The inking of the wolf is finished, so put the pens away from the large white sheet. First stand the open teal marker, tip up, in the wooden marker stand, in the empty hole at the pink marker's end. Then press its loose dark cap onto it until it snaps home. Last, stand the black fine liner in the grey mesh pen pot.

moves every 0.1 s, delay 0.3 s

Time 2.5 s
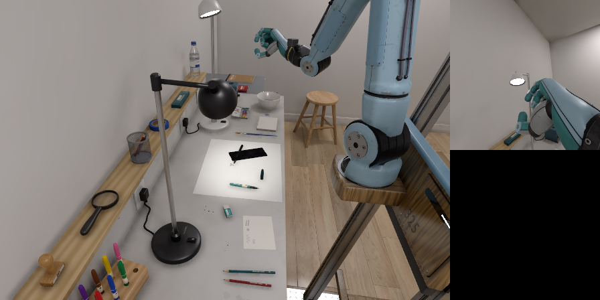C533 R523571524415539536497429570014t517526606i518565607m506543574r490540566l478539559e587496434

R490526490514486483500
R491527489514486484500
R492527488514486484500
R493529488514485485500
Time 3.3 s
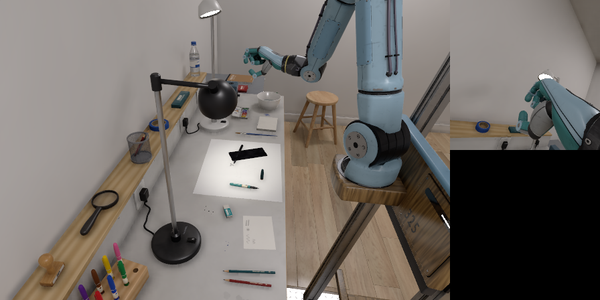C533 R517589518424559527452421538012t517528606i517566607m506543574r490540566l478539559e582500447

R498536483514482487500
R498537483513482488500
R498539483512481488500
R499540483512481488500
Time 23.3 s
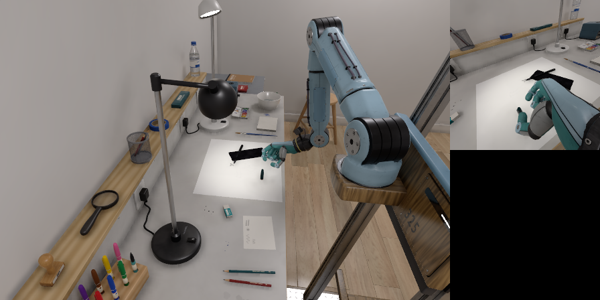C533 R543686504443571459442500582016t517525607i517569607m506544574r490540566l479539559e580556510

hold
hold
hold
R494507496
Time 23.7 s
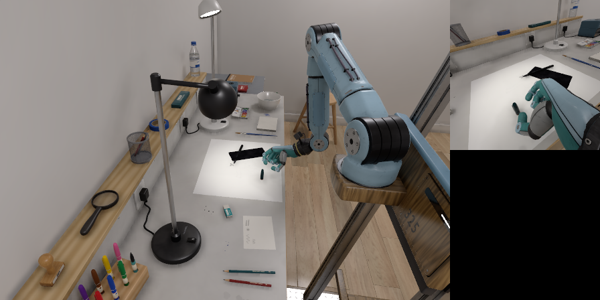C533 R543690505443572460443500582016t517525607i517569607m506544574r490540566l479539559e580562513

R488514493
R484518491
R484517490
R486512491
R489508492
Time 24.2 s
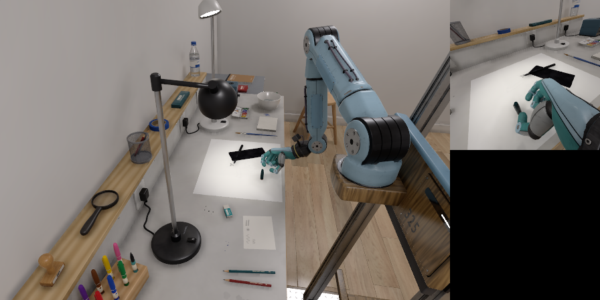C533 R541693504443572460442500582016t517525607i517569607m506544574r490540566l479539559e579564513

hold
hold
hold
hold
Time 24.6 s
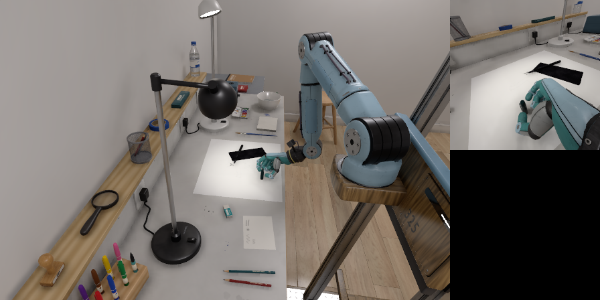C533 R537697501443572460442500582016t517525607i517569607m506544574r490540566l479539559e576569514

Rt500502500i500499500
Rt501505500i501495501
hold
Ri500495500
Rt500502500i500494500
hold
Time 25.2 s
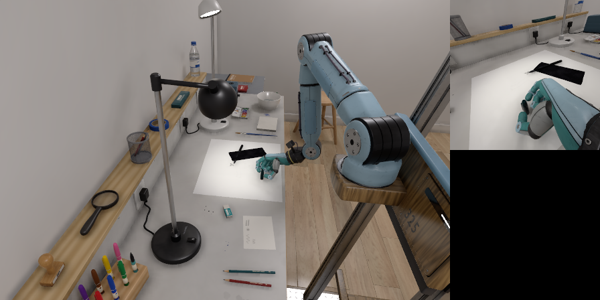C533 R536697501443572460442500582013t517527607i517567608m506544574r490540566l479539559e575570514

R500499499t500502500i501495500
Rt500503500i501494500
Rt500503500i501494500
Rt500500499i500499499
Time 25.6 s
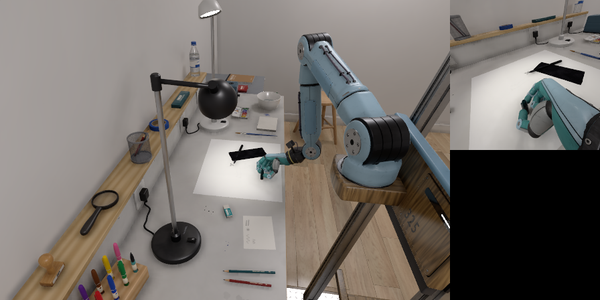C533 R536697501443572460442500582006t518531607i518560608m506543574r490540566l479539559e575570514

Rt500502498i500498497m500500499
Rt501505497i501496496m500500497r500500497l500500498
Rt501506497i501494497
Rm500500497r500500497l501500497
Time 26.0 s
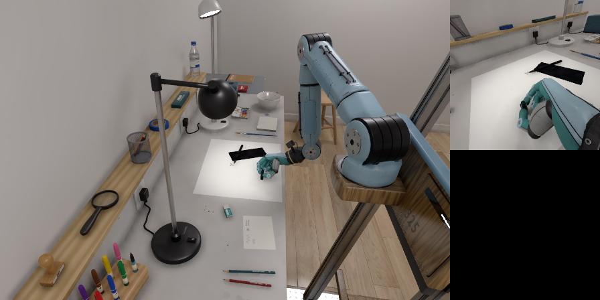C533 R536697501443572460442500582003t517532607i519556609m506543574r490540566l479539559e575570514

Ri501493497m500500497r500500497
Rm500500497r500500497l501501498
Rm500500497r500500497l500500498
hold
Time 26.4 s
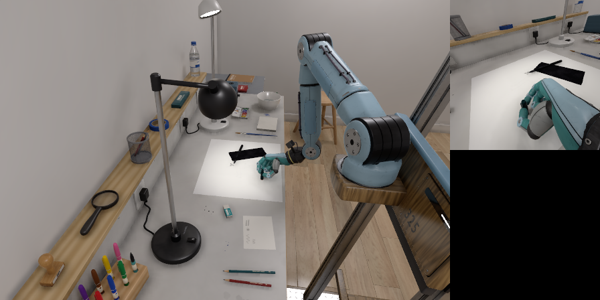C533 R536697501443572460442500582002t518533606i518557608m506544571r490540563l479539557e575570514

Rm500500497r500500497l500500498
R501498499
R500492499m500500497r500501498l500501498
R500485498
R497473494501498501500
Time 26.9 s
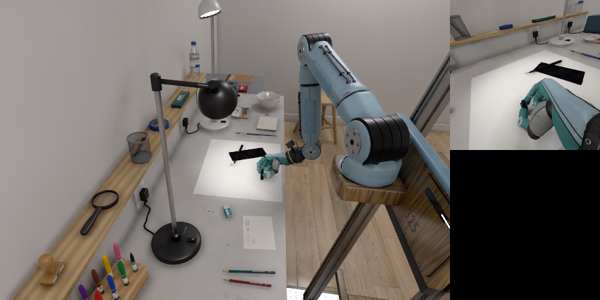C533 R536697501443572460442500582002t518533606i518557608m507544567r491540559l479539554e575570514

R494463488502495502500t499505497m500501499r499501499l500501499
R486462475504489505500
R478467463505484507500
R472474455506480509500r500502499l500501499
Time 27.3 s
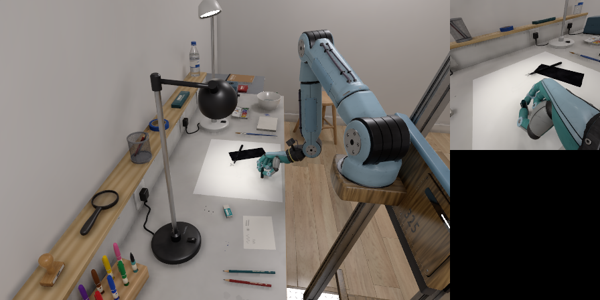C533 R536694501443572460442500582002t518533606i518557608m507544564r491541557l479540552e575566513

R470479452506478510500
R470482452506477511500
R471483452506477512500
R472485452506477512500
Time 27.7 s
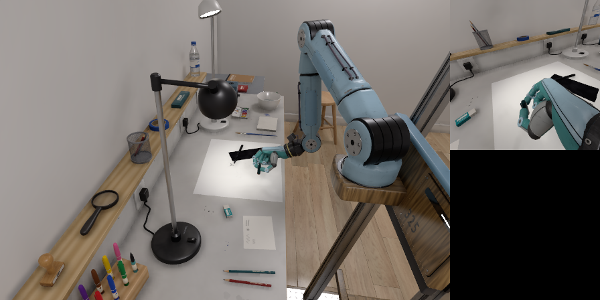C533 R530683491445571455431492572002t517534606i518557608m507545563r490542556l478542551e572558509

R471485452506477512500
R471486452505478513500
R470487450505478514500
R469489448504479515500
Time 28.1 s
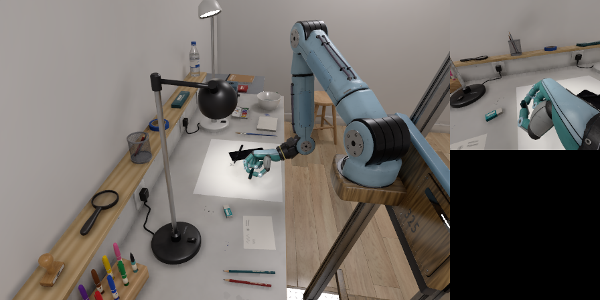C533 R521678476449568447417478552002t517534606i518557608m507545563r490543556l478542551e566559508

R467490445503479515500
R465493441502481515500
R464495438500483515500
R463499436499487514500
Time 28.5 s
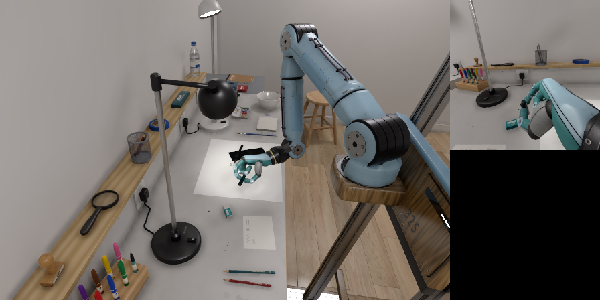C533 R511674460453564439412463529002t517534606i518557608m507545563r490543556l478542551e557561506

R463502435497492512500
R464506434496497508500
R465510434495502505500
R466514434494508501500
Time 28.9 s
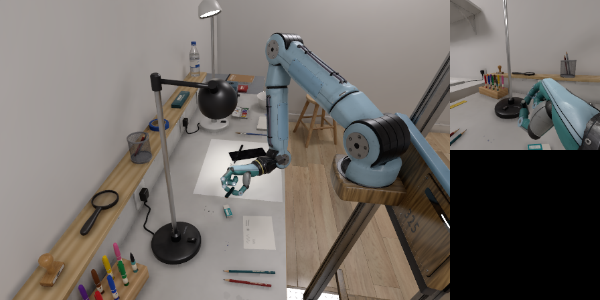C533 R500672441457557430415449511002t517534606i518557608m507545563r490543556l478542551e545569503

R466516435493514497500i502492496
R467515439493518493500
R467511444493520490500
R467505450494521488500
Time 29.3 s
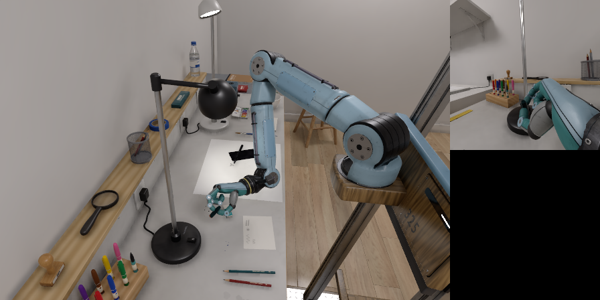C533 R488675420453550428419444514002t517534606i518557608m507545563r490543556l478542551e533583499

R467500456495522486500
R467495461495522486500
R468491465495522485500
R468488469495521485500
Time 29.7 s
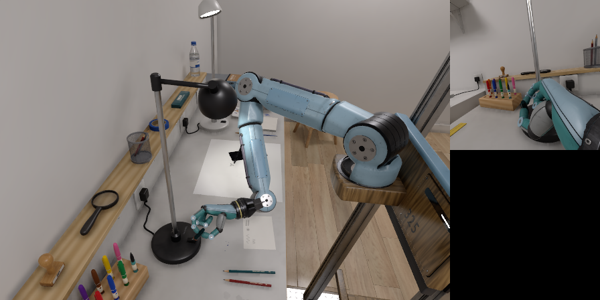C533 R476679402443549434419453534002t517534606i520557609m507545563r490543556l478542551e521599491

R468485471495521485500
R467483474496521485500t501504498
R467481475496521485500
R466478477496521484500
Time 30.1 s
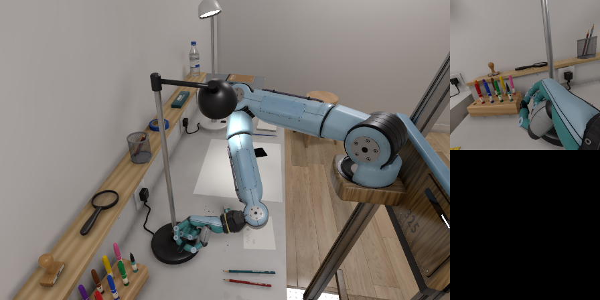C533 R465677390437555445423468556002t517534606i520557609m507545563r490543556l478542551e512605482

R465476478495520484500
R463472479496518486500
R462471480496515488500e484493471
R465472482498510492500e487492476
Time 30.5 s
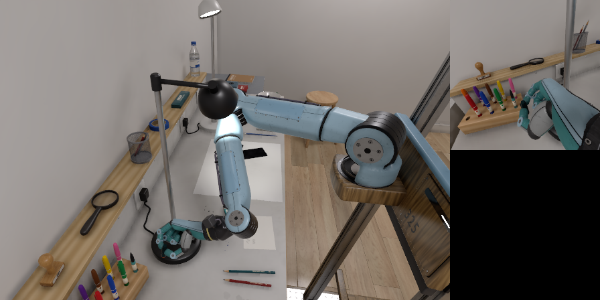C533 R454672383436563457434483573002t518534606i520557609m507545563r490543556l478542551e505606471

R471476487
R481483491
R490490496500501500500
hold
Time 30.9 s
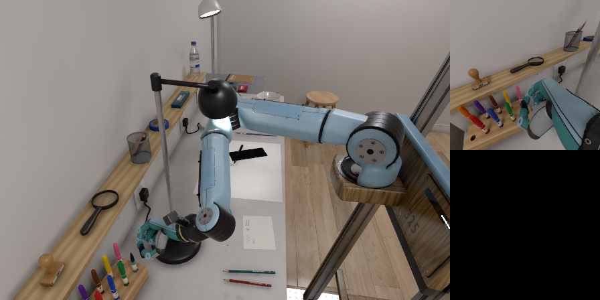C533 R441664377438571465447495584002t518534606i520557609m507545563r490543556l478542551e499604462

hold
hold
hold
hold
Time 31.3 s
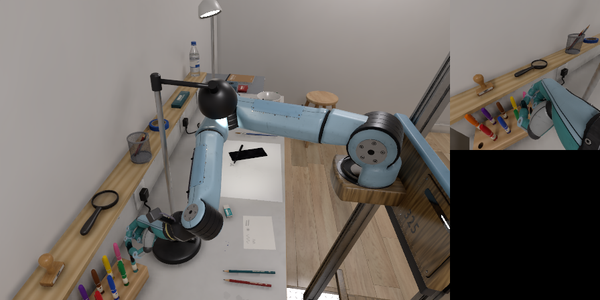C533 R436660375439572467448496586002t518534606i520557609m507545563r490543556l478542551e498602460

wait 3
R497502509497500500500
R493504517496500500500
R491508521496500500500
R492510518497500500500
R495512511
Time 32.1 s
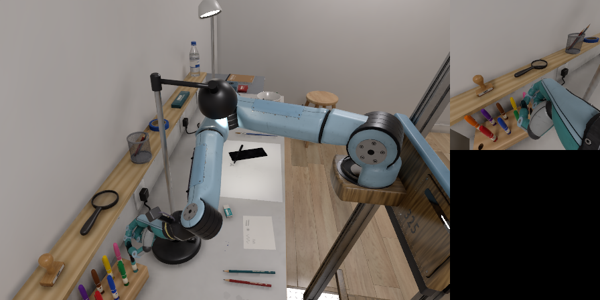C533 R436660376438571466449497586002t518534606i520557609m507545563r490543556l478542551e498602460

R498512506
R500513502
R501513501e501512500
R501515500
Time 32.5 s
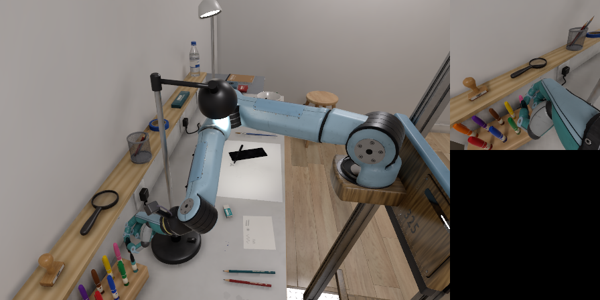C533 R433664381439570463448500586002t518534606i520557609m507545563r490543556l478542551e501603466

R501516500
R501516500
R501514500
R501510500
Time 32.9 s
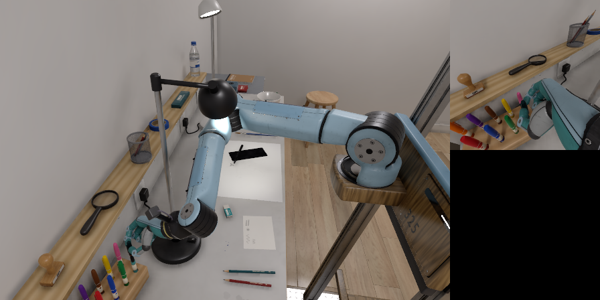C533 R433668382439570463449500586002t518534606i520557609m507545563r490543556l478542551e502607466

hold
hold
hold
hold
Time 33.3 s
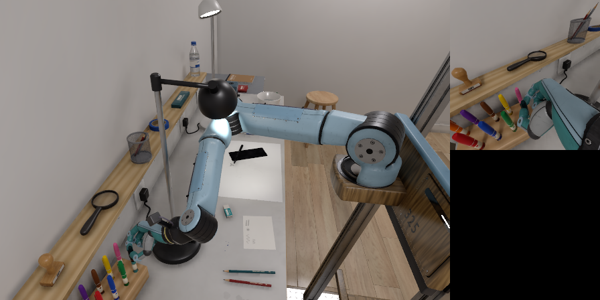C533 R433673382439570463449500586002t518534606i520557609m507545563r490543556l478542551e501609465

Rt501503498i500494496
Rt500501500i500498499
Rt500499500i501500500
Ri501501500
Rt500499500i500501500
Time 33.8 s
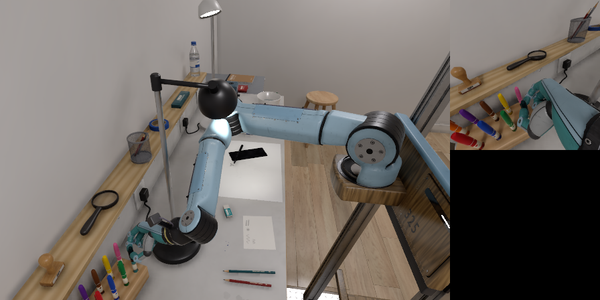C533 R433673382439570463449500586002t518534606i519557609m507545563r490543556l478542551e501610465

Rt500499500i500501500
Rt500496500i500503500
Rt499493500i499508499m500499503r500498502l500499502
Rt499491501i498510499m500500506r500499504l500499503
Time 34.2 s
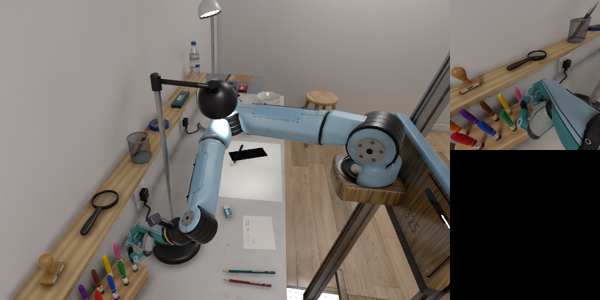C533 R433673382439570463449500586004t518532607i520558609m507545563r490543556l478542551e501610465

Rt499493500i498509499m500500506r500497505l501498506
Rt499497500m500500506r500499506l501499503
Rt500500499i499502500m500499505l500500502
Rr500501503l500500502
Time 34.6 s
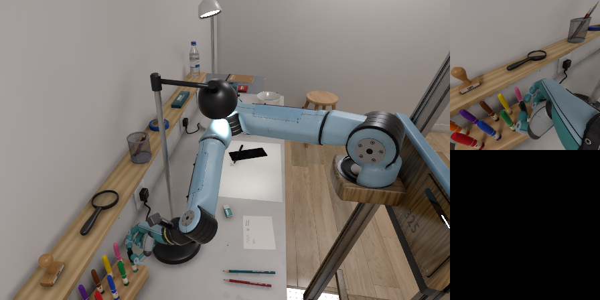C533 R433673382439570463449500586015t517525607i519566608m507544566r490541558l478541552e501610465

Rm500500502r500500502
Rr500500502
Rl500500501
Rr500500501l500500501
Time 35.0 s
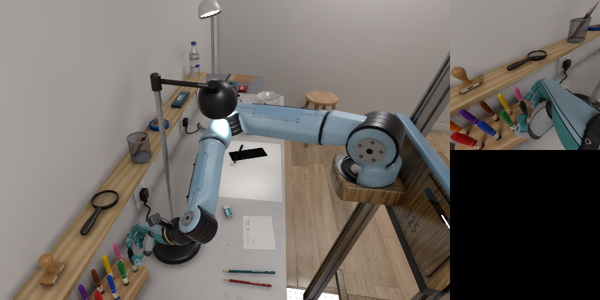C533 R433673382439570463449500586019t517523606i517571608m507543573r490541564l478540557e501610465

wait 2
R501491500l501499501
R501483499
R501477499
R502476497e500489502
R505480491
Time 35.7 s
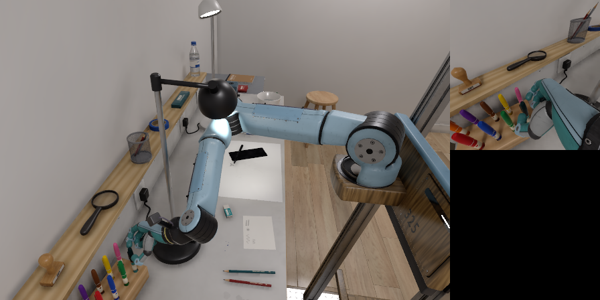C533 R433672382438570463449500586019t517523606i517571608m507544574r490540566l479539559e501610465

R508487485
R509494481
R509499482
R507504487
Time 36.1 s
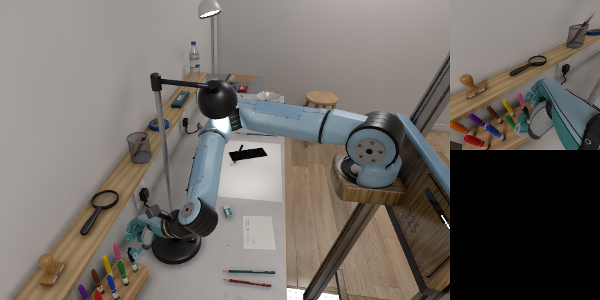C533 R434666380439570463449500586019t517523606i517571608m507544574r490540566l479539559e501606466

R504508492
R502511497
R501513499
R501513500
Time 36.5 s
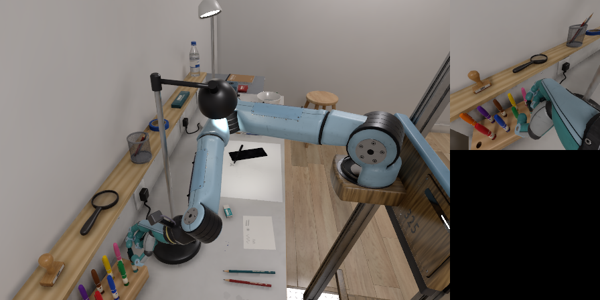C533 R436666376439570463449500586019t517523606i517571608m507544574r490540566l479539559e499606461

R501514500
R501514499
R501512499i498505504
R501505499i497506506
